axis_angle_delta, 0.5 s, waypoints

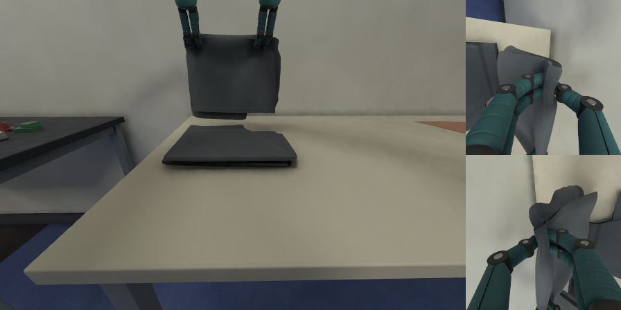R 745 -81 1076, 64 2 -77, -77 0 -64, 3, tips 0 -11 145, 12 8 147, -12 9 146. L 745 108 1074, 65 1 -76, 76 0 65, 3, tips 0 16 146, 12 -4 147, -12 -4 146. Base. Head 0 26. Camera 192 0 973, 90 0 -44, 0 -100 0

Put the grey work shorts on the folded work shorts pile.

right position: -1.3 0.5 -5.1; rotation: -0.01 -0.85 0.53 0.3; gripper: 0.0; thumb: 0.0 2.8 -1.6; index: 0.0 -2.3 -1.1; middle: 0.0 -2.0 -1.0
left position: -1.3 0.6 -5.2; rotation: 0.00 0.00 1.00 0.5; gripper: 0.0; thumb: 0.0 -3.1 -1.8; index: 0.0 2.4 -1.3; middle: 0.0 2.1 -1.2
base: 0.0 0.0 0.0
